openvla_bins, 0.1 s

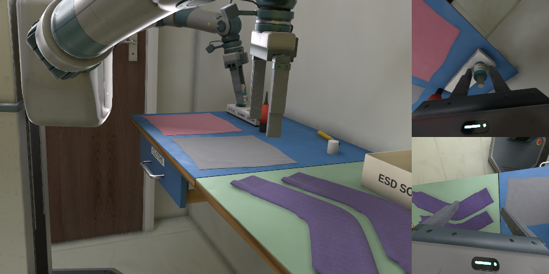R 110 -31 792, -6 96 27, -12 -28 95, 128. L 128 -134 1476, 20 96 19, 29 -24 93, 52. Base. Camera 1139, 6 -96 -27

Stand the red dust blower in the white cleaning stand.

130 125 138 127 127 126 175 128 121 126 128 128 128 103 128 128 128
